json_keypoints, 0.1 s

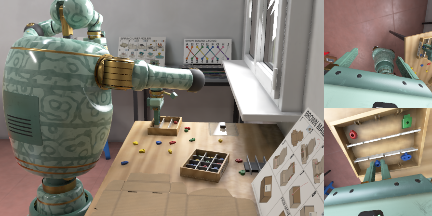R 503 -126 29, 0 -1 -100, -92 -39 1, 16. L 488 219 283, 0 0 -100, 0 -100 0, 110. Base. Camera -831 -987 574, 81 51 -29, 53 -85 -1
{"right": {"points": [503.8, -125.4, 148.9, 520.1, -118.9, 28.8, 486.7, -133.2, 29.0]}, "left": {"points": [487.6, 219.1, 402.9, 487.6, 154.1, 282.9, 487.5, 284.1, 282.8]}, "base": [0.0, 0.0, 0.000]}

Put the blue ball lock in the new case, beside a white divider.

{"right": {"points": [503.1, -125.7, 140.0, 518.1, -119.8, 20.0, 487.7, -132.8, 20.1]}, "left": {"points": [487.4, 218.9, 403.1, 487.4, 153.9, 283.1, 487.3, 283.9, 283.0]}}
